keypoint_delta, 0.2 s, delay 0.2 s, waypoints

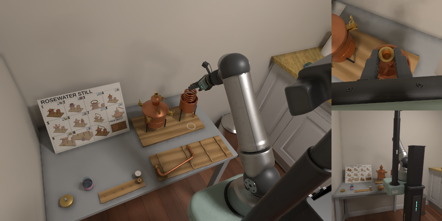R 217 762 976, -58 70 41, 58 0 82, 24. Base. Camera 1038, 6 70 71, 100 -9 0

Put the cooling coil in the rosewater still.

R500555500514500519486500481 B499500500
